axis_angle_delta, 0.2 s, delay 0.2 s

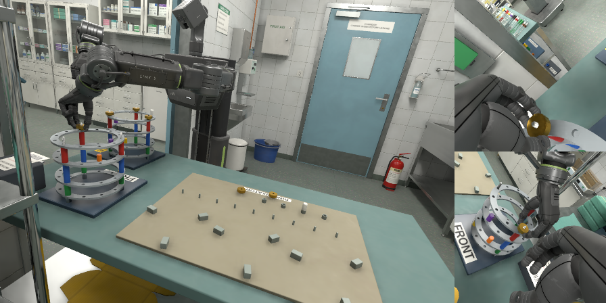R 558 54 259, 0 0 -100, 62 78 0, 30, tips 13 18 105, 20 61 105, 5 61 105, -8 34 55, -18 33 50. L 643 188 182, 0 0 -100, -36 93 0, 20, tips 15 -22 104, 21 -57 106, 5 -52 104, -8 -36 47, -18 -35 43. Base. Camera 925 946 400, -74 -58 -33, -65 75 13

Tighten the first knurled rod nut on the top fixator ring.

right position: 0.0 0.0 0.0; gripper: 3.0; thumb: 0.0 0.0 0.0; index: 0.0 0.0 0.0; middle: 0.0 0.0 0.0; ring: 0.0 0.0 -0.1; little: 0.0 0.0 0.0
left position: -0.1 0.0 -0.2; rotation: -0.07 0.33 -0.94 0.5; gripper: 2.9; thumb: -0.1 0.5 0.0; index: 0.0 -0.5 0.0; middle: 0.0 -0.7 0.0; ring: 0.0 0.0 0.0; little: 0.1 0.1 0.1
base: 0.0 0.0 0.0
